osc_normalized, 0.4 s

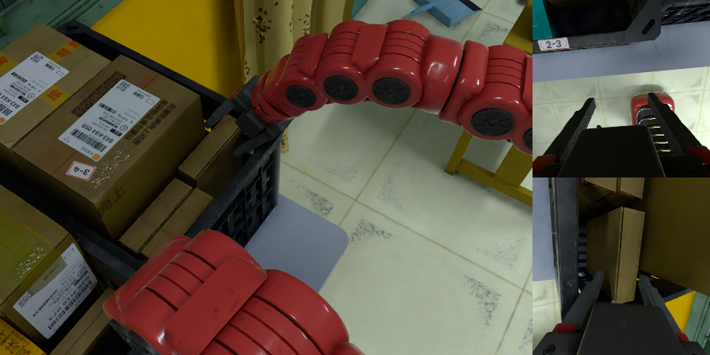R 866 -52 201, 55 8 -83, 84 0 55, 54. L 656 279 274, 0 0 -100, 0 -100 0, 80. Camera 516 365 889, 30 -47 -83, -84 -55 0

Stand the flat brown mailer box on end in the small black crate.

[0.045, -0.012, -0.002, 0.012, -0.047, -0.001, -0.23, -0.001, -0.008, 0.001, 0.000, 0.000, -0.001, -1.00]
